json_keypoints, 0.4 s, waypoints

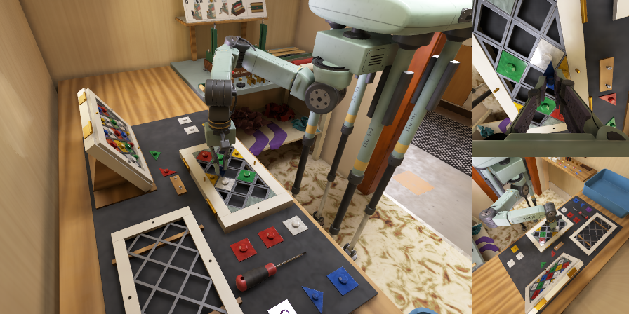R 617 2 87, -1 0 -100, 97 -26 -1, 13. Base. Camera 887 592 622, -38 -69 -61, -89 46 3
{"arm": {"points": [618.0, 1.4, 206.7, 600.7, 5.9, 86.9, 633.0, -2.7, 86.5]}, "base": [0.0, 0.0, 0.000]}

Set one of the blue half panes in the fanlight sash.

{"arm": {"points": [642.4, -74.6, 199.3, 632.5, -71.0, 79.3, 651.8, -76.4, 79.3]}, "base": [0.2, 0.3, 0.000]}
